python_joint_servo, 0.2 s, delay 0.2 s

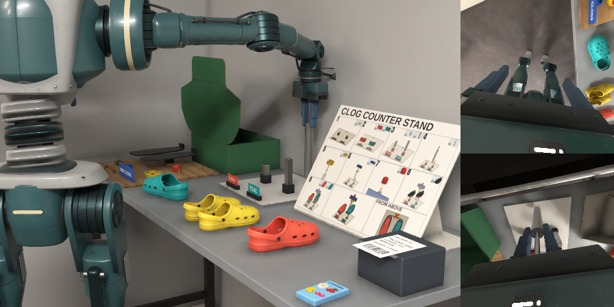R joints 89 70 -107 45 -77 78 -150, 428 -661 989, 0 1 -100, -84 -55 0, 24. L joints 107 24 -100 132 -81 77 -75, 272 51 1077, 0 0 -100, 0 -100 0, 110. Torso joints 491. Base. Camera -1431 -455 1294, 98 1 -21, 1 -100 -1
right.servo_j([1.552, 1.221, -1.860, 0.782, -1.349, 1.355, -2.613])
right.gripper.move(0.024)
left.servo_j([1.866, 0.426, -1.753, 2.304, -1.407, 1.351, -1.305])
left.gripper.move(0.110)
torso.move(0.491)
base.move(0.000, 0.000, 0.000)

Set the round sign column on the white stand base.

right.servo_j([1.514, 1.209, -1.857, 0.767, -1.330, 1.326, -2.619])
right.gripper.move(0.000)
left.servo_j([1.866, 0.427, -1.753, 2.305, -1.407, 1.351, -1.304])
